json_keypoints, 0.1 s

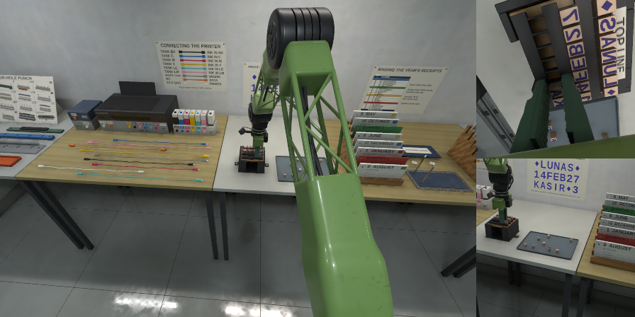R 894 170 85, 0 0 -100, 100 -1 0, 17. Base. Camera 25 201 794, 76 5 -64, 7 -100 0
{"arm": {"points": [894.4, 169.9, 205.2, 875.8, 170.3, 85.2, 912.6, 170.0, 85.1]}, "base": [0.0, 0.0, 0.000]}

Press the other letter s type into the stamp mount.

{"arm": {"points": [894.4, 170.1, 207.6, 870.4, 170.4, 87.7, 918.1, 170.0, 87.6]}}
